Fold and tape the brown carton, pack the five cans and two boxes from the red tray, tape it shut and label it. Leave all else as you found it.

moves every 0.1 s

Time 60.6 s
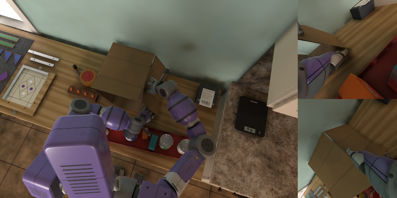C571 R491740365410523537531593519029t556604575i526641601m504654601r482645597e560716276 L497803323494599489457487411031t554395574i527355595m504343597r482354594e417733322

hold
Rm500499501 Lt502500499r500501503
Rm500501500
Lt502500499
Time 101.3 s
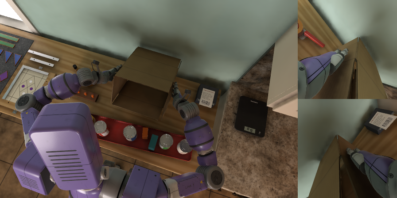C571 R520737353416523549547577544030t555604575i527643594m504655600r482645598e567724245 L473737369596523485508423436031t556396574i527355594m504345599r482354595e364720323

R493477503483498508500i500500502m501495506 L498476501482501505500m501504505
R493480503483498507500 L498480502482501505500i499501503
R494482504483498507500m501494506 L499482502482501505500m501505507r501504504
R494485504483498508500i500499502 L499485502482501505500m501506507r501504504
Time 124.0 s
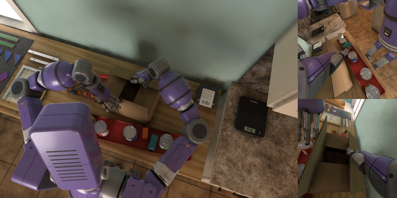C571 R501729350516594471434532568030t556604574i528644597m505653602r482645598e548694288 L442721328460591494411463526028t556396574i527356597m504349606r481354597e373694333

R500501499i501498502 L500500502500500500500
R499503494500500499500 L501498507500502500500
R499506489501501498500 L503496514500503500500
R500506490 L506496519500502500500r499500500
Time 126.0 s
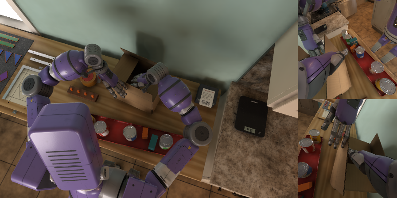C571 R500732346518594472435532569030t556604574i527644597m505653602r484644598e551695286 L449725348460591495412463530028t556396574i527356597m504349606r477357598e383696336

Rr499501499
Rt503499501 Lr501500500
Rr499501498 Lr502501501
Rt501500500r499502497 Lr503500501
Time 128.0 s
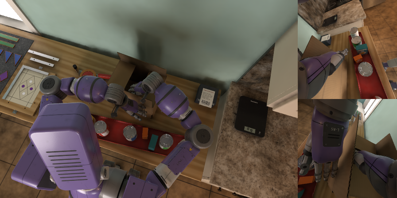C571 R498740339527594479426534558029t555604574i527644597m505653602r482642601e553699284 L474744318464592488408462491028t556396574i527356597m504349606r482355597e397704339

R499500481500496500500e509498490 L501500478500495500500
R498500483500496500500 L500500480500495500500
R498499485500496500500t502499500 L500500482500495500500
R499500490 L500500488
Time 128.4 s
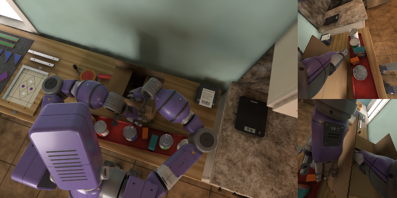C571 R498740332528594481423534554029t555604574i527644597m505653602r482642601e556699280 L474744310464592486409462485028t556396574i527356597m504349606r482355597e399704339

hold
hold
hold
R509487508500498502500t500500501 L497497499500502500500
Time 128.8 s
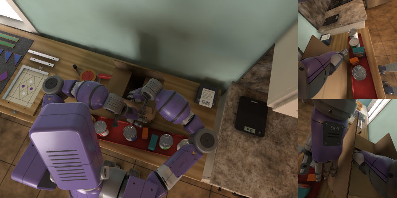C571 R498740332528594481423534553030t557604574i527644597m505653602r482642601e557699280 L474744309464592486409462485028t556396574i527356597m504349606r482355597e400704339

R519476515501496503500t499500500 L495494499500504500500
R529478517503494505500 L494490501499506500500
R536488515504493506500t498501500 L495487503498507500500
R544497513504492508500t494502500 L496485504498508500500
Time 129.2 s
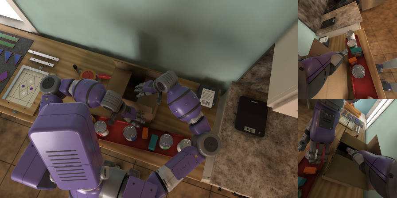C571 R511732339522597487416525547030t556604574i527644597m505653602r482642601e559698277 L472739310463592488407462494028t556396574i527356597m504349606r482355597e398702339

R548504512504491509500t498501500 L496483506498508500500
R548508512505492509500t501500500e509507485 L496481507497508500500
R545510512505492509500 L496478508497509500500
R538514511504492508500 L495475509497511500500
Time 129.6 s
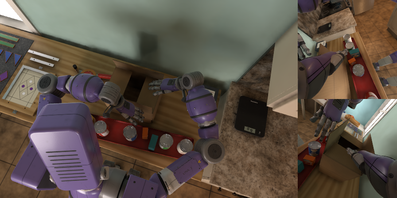C571 R530735344509599496408510538029t556604574i527644597m505653602r482642601e563701271 L470731313462592489407463507028t556396574i527356597m504349606r482355597e397699339

R531520509504493508500 L495471511498513501500
R522522508503495506500t499500500 L496472511498513501500
R517523506502496505500t499500500 L497475510498512501500e505485500
R509521503501497503500t500500501 L499485508499507500500
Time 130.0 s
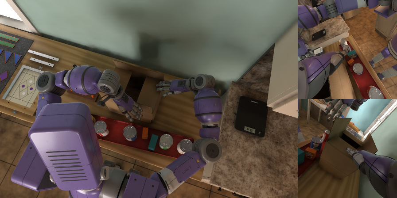C571 R539745347500600499405500531030t556604574i527644597m505653602r482642601e562706271 L468720317460591493411463525028t556396574i527356597m504349606r482355597e398694339

R504519501t499501500 L501494505
R502519500 L501500504
R502516500t501500500r500501498 L501500503
R502513500r500502497 L501501503
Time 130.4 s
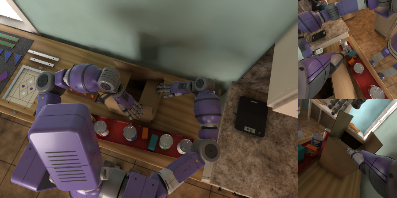C571 R539750347498600501405498530030t556604574i527644597m505654601r483644598e561710271 L469719319460592494411463525028t556396574i527356597m504349606r482355597e399693339

Ri500499501m499499502 L501500503
Ri500499501 L502499508
Rt499500500m499498502r499500499 L505497515
Rm500499501r499500498 L507497519
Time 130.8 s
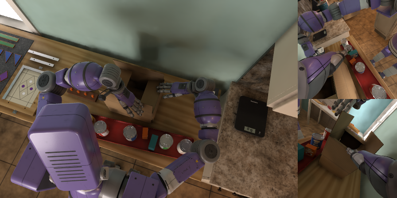C571 R539751348497600501405497531031t556604574i527645595m504654601r482645597e561710271 L470719323460591493411463525028t556396574i527356597m504349606r483356598e400693339

Rm500499502r500500498 L507497521
Ri500499501m501498503r501500498 L507500522
Rm501498503r501496502 L507502522
Ri501498502m501499501r501501497 L507505521r496499499
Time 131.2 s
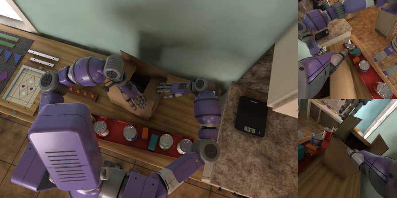C571 R539752347498600501405498531031t556604574i526645595m503654601r481644598e561710271 L473718331460592493411463526028t556396574i527356597m504349606r487356598e403693339

Ri502497503m501498502r501501495 L507506520r495499499
Rm502498502r501502496 L504505514
Ri502497503m503498502r500500501 Lr494500500
Rm503500499r500502500 L501502502
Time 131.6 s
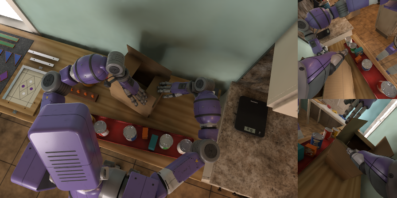C571 R539752347498600500405498531028t556604574i526643597m503651605r482646595e561710271 L474720336461592494411464527028t556396574i527356597m504349606r488354597e404693339

Ri502497503r500500502 Lr493500500
Ri502498502m503501498r500499503 Lr492501500
Rm504501497 Lr492501501
R500501499m504501497 L500502500r491501501
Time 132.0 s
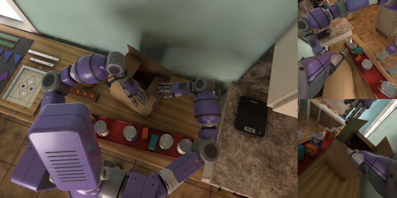C571 R539752347499600500405499532028t556604574i527643597m504651605r482646597e561710271 L474720335461592494411464527028t556396574i527356597m504349606r487354596e404693339

R500497499i502499502m503502496r500500499 L497501496r490501501
R500492499m502503495r500501498 L494502491r490501501
R500488500i501498502m502504493r500500499 L492503487r490502501
R498485501i501499502m501504492r500499501 L491505486
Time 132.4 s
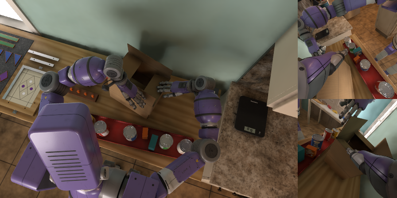C571 R539748347499600500405499531029t556604574i528642598m506653603r482645596e561709271 L472720332461592494411463526028t556396574i527356597m504349606r478356598e402694339

R493481502500501499500i501499501m500505491r500499501 L490509485
R486477503499502498500i500500499m498502496 L489513484500498501500r502499500
R476479503497506495500i499500499m498499503e500486505 L489517487501497500500r506499500e485506499
R466483503496510493500i499503496m498499503 L491519492502496500500r507499500
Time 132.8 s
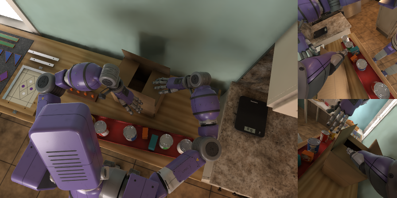C571 R532740348504600497407505537029t556604574i527640601m505656599r482645597e561705273 L467726326460592494410463522028t556396574i527356597m504349606r479355598e397697339

R459486502495513491500m499497504 L491520494502495500500
R457486502495514490500 L492520495502494500500
R457488502495514491500 L492521496502494499500
R456487502494514491500 L492521496503494499500
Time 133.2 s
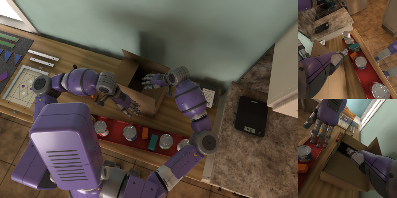C571 R515734349517598488418521553028t556604574i527640601m504653602r482645597e558700278 L464735324461592494408462514028t556396574i527356597m504349606r482355597e391701338

R457487501494514491500e480481524 L492520496503494499500
R459488501495514491500e478480523 L493519496502495500500
R474492501497509494500 L495513497501497500500
hold
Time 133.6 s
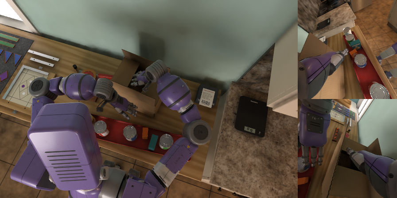C571 R501730349525594478430533563028t556604574i527640601m504653602r482645597e550692287 L461741323462592494408462507028t556396574i527356597m504349606r482355597e386704337

hold
hold
R502510498500496500500 L513502499500497500500
R504520497499493500500 L524505497500494500500
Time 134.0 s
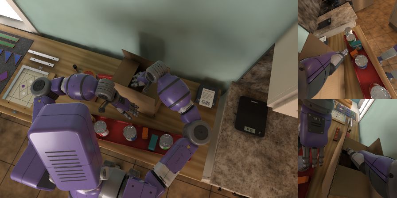C571 R502732348525594479428533561028t556604574i527640601m504653602r482645597e550693287 L465742322462592493407462504028t556396574i527356597m504349606r482355597e388704337

R507525496499492499500 L530507496500494500500
R506523496499493499500 L528506497500495500500
R502522494500495500500 L520504500500496500500
R499520493500497500500 L511502502
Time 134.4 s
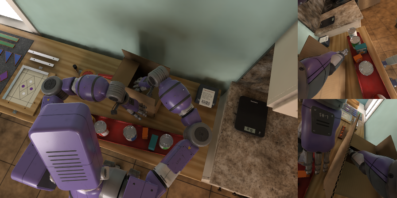C571 R504741347528594480423534555028t556604574i527641601m504653602r482645597e551699285 L474744321462592490408462499028t556396574i527356597m504349606r482355597e398705338

R498516491500498500500 L506501502501499499500
R497510491500498500500 L504500500501499499500
R497505490500498500500 L503500496500498500500
R497502490500498500500t499500500 L502500492500497500500
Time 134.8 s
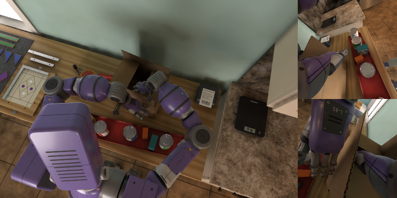C571 R503746343528594481422534552028t555604574i527641601m504653602r482645597e553701283 L477744321463592490407462496028t556396574i527356597m504349606r482355597e400705338

R498500490500498500500 L502500491500497500500
R498500490500497500500t499501500i500499500 L502500491500498500500
R498500490499497500500t502500500i500503496 L503500490500498500500
R499497491499497500500t500501500e504496496 L502500490500497500500
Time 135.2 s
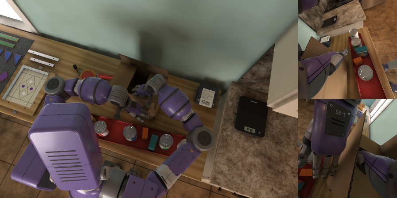C571 R502746338529594482420534549027t554605574i526639602m504653602r482645597e555702281 L478744317464592488408463492028t556396574i527356597m504349606r483355598e401705339

R501482497499500501500t502499500e502489499 L500500492499498500500
R504466504499504502500t503499500e500483502 L497500494
R505458509498506503500t502499500e497480504 L496500496499499500500e496498500
R507457510498507503500i500499500 L497500498
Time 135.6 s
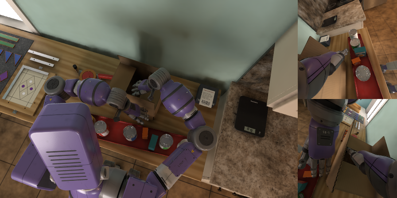C571 R504732340525594479421533552028t556604574i526641601m504653602r482645597e555696282 L476744314464592487408463491028t556396574i527356597m504349606r483355598e401705339

R508456512498508503500i500503496 L499499499
R510458514496510504500 L499501499499500500500
R512461517496512506500
R514468519496514506500
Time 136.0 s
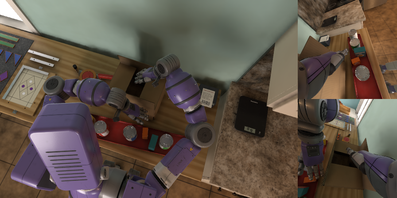C571 R508715346514595471428530563028t556604574i526641601m504653602r482645597e551688285 L476744314464592486408462491028t556396574i527356597m504349606r483355598e400705339

R516476521495515506500i500499500 L497500501
R516483521495516506500i501503496 L493500502
R516492522495516507500 L485500504
R516498522495516507500 L478500505
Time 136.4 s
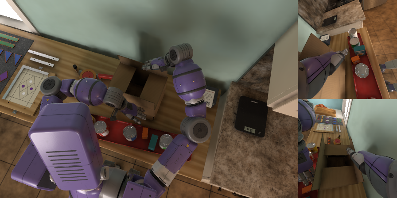C571 R514709355497593462441529575028t556604574i527640601m504653602r482645597e546684289 L472744315464592486408463491028t556396574i527356597m504349605r483355598e397705338

R517502522495516507500 L473500507
R515503521496516506500i500503496 L473499507
R510503513498510503500i500499500 L483500505
R504502505499504501500i500503496 L493500502
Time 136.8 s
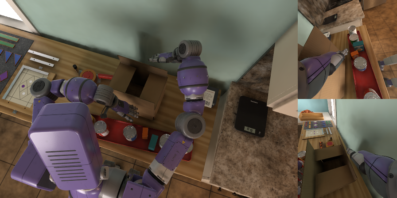C571 R518709361483590459453529583027t556604574i526639602m504653602r482645597e542684293 L463744317464592486408463491028t556396574i527356597m504349606r483355598e386706337

hold
hold
R499512500 L499500503500501500500
R498524500500501500500i500499500e510512494 L498500507500502500500
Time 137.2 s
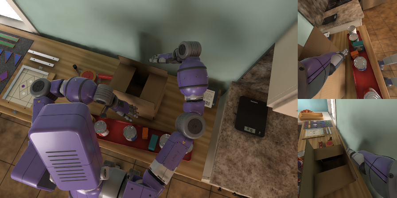C571 R518713361483590459453529583028t556604574i526641600m504653602r482645597e542685293 L463744318464592486408463492028t556396574i527356597m504349605r483355598e386706336

R498530499500502500500i500503496 L498501509
R498527498 L498500509500501500500
R496520495501500499500 L499499507
R496512490501499498500 L500500505500501500500
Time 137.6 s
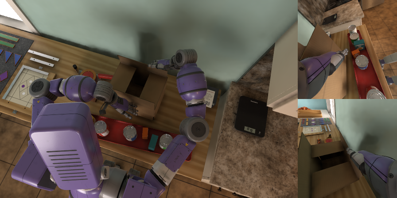C571 R517723360484590460455529584028t556604574i526641600m504653602r482645597e547691290 L462744321464592487407463493028t556396574i527356597m504349605r483355598e385706336

R496508486502496497500i500499500 L500500503
R497508483503493495500i501502496 L501500502
R497510483504491494500
R498512484504489494500i501504494 Lr499501501
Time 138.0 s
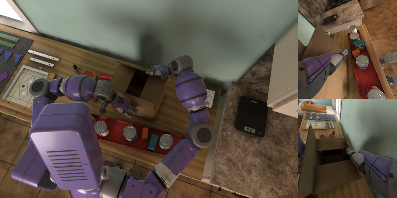C571 R516726353494593464449528581029t556604574i525642599m504653602r482645597e552693285 L462744322464592487407463494028t556396574i527356597m504349605r483355598e385706336

R499516486503488494500i502503495
R500518489503488494500i503502496
R501519493504488494500i503501496
R502520496503487495500e502505497 Lr498500499
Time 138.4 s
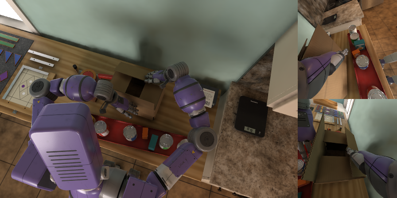C571 R517733350508595470438528573031t556604574i526645595m504654601r482645597e555696281 L462744322464592487407463494028t556396574i527356597m504349605r483356599e385706336

R502521499502488496500i503499499 L499500499r498499498
R502520501501489497500i502499498m501499502 L498500499501500500500
R502515501496493501500i500498502 L496498499502503499500r499498498
R502508502491498505500i499499503m502497504 L494495499503505498500r500499500
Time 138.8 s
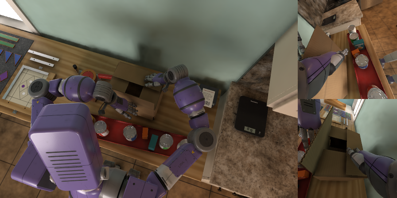C571 R518739350510595472429527565031t556604574i528643594m503657598r482645597e555699281 L461743322464593490407464496028t556396574i527356597m504349605r482355597e384706336

R502503502487501509500m502495506 L493492499504506497500r501500500
R501500501485502510500i499499503m501494507r500500501 L492491499505507496500
R501499500485503509500i499500501m501494507r500499501 L490490501505508493500r500499499
R501500500487502507500r499499501 L490487503503508490500r500498497
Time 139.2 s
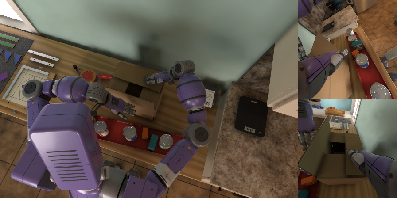C571 R518738350495590457428527563031t556604574i527643597m505655600r483646596e551700286 L458739322472596500404472504028t556396574i527356597m504349605r482356599e379704335

R501503500491501504500m501494506r499499501 L489484507500508485500
R500505500494501501500m500494506 L489481510499508480500r500499498
R500506499m500494506r498498503 L489481512498506477500r500501500e455503475
Rm499495506 L490482511497504477500r500501501
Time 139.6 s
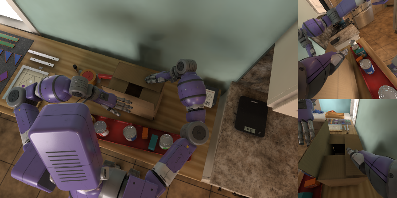C571 R518738350491588453427526563029t556604574i527643597m506653602r484646596e549701287 L455732326500600500401500514028t556396574i527356597m504349605r482355597e363706327

R500505499r497497503 L493483511497500476500
Rm498495505r496497503 L496485509498497476500
R500505499m498496504 L499488509499493477500
Rr495497503 L502493511501491479500
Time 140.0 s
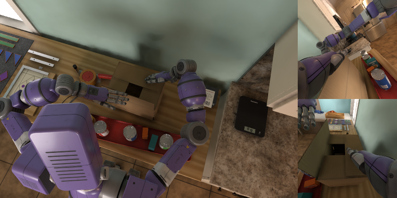C571 R518738350491588454427526563029t556604574i527643597m505652603r484646596e549701287 L454726329534594499406534508028t556396574i527356597m504349605r482355598e349707315

Rm498497504 L506501515505489482500
Rr496497504 L508507519510488485500
Rm498497503r496496504 L509511520513487487500
Rm498497503r495496504 L509512520513487489500
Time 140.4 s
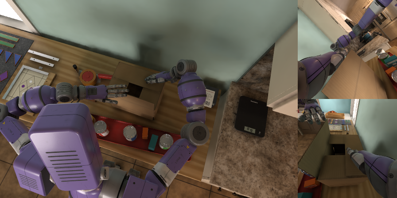C571 R518738350491588454427526563029t556604574i527643597m505652603r483646596e549701287 L458728338551583520415553498028t556396574i527356597m504349605r482355598e343709308

Rr495497503 L507507512509492493500
Rm498498502r495496504 L503502504
Rr496496505
Rr496495505
hold
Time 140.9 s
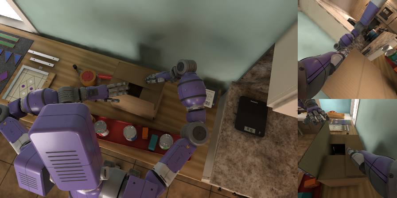C571 R518738350491588454427526563029t556604574i527643597m504653603r482646596e549701287 L460729340554580527417556497028t556396574i527356597m504349605r482355598e343710307

Rm499498502r496495505
hold
Rm499499502r496495506 L501501501
Rr496494506
Rm499499502
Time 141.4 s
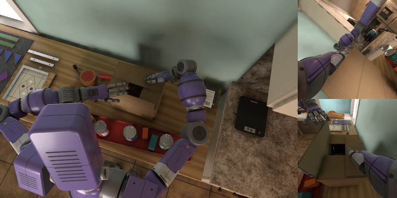C571 R518738350491588454427526563029t556604574i527643597m504653603r482646596e549701287 L460729340553580527417556497028t556396574i527356597m504349605r482355598e343711308

Rm499500500 L500500501
Rm499499501
Rr496494507 L500503501
R501505500496500498500m499500500 L500510502
Rm499500499r496493507 L500515503
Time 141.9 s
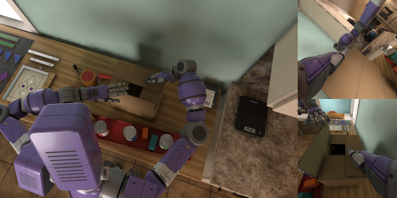C571 R518738350491588454427525563029t556604574i527643597m504652604r482645597e549701287 L460731341553580527417556497028t556396574i527356597m504349605r482355598e343711307

Rr496494506 L500515503
Rm499500498 L501513504
Rr496494506 L502511506
Rm499501497 L504509509499501500500i501500500
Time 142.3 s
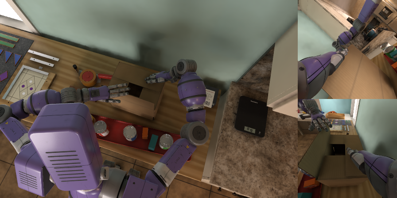C571 R518738350491588454427525563029t556604574i527643597m504652604r482645597e549701287 L460736342554580527418557498029t556396574i527354594m504349605r482355598e344713307

Rm499501496 L505507512i500501502
R501506499m500502496 L506508515498500502500
Rm500502495 L506508516498499503500i500503504m500499498
L506509516496500504500i501504504m500499498e510503511
